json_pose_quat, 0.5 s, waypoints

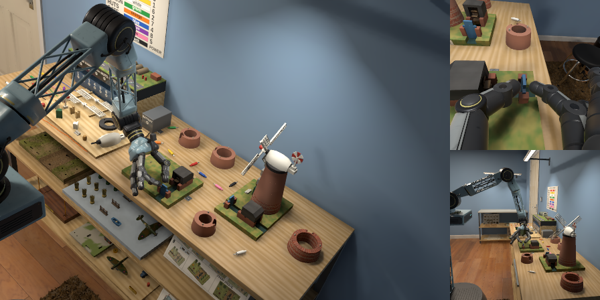R 644 -97 74, -12 -86 -49, -99 12 5, 12, tips 0 -19 175, 30 104 173, 0 17 178, -30 101 173. Base. Camera -250 -865 1106, 70 41 -58, 60 -78 18
{"arm": {"position": [0.644, -0.097, 0.074], "rotation": [0.390, 0.583, -0.637, 0.320], "gripper": 0.012, "thumb": [0.000, -0.019, 0.175], "index": [0.030, 0.104, 0.173], "middle": [0.000, 0.017, 0.178], "ring": [-0.030, 0.101, 0.173]}, "base": [0.000, 0.000, 0.000]}

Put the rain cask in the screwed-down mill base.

{"arm": {"position": [0.646, -0.037, 0.083], "rotation": [0.393, 0.580, -0.639, 0.318], "gripper": 0.013, "thumb": [0.000, -0.020, 0.175], "index": [0.030, 0.124, 0.157], "ring": [-0.030, 0.123, 0.158]}}
